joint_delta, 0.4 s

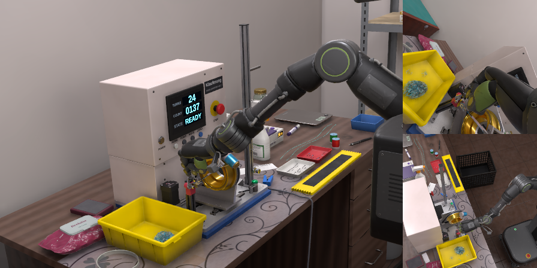R joints 133 -4 14 86 -116 -25 107, 662 -70 195, 34 -22 -91, 94 8 33, 0, tips 23 46 76, 21 53 110, 6 50 71, -12 47 64, -27 44 58. Torso joints 748. Camera -223 962 763, 60 -73 -32, -79 -61 -6

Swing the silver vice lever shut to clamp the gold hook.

R467499504492463472516501t501501501i500500500m500500500r500500500l500500500
